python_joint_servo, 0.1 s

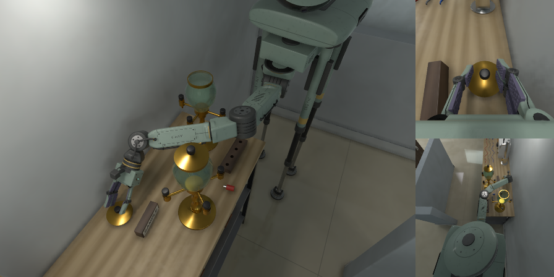R joints -12 103 103 63 117 61 -69, 1022 -188 60, 74 9 -67, 12 -99 0, 47. Torso joints 605. Base. Camera 1170 336 922, -52 -40 -76, -60 80 -1
arm.servo_j([-0.206, 1.796, 1.793, 1.097, 2.041, 1.073, -1.206])
arm.gripper.move(0.047)
torso.move(0.605)
base.move(0.000, 0.000, 0.000)

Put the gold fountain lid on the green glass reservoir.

arm.servo_j([-0.207, 1.782, 1.802, 1.102, 2.057, 1.063, -1.221])
arm.gripper.move(0.012)
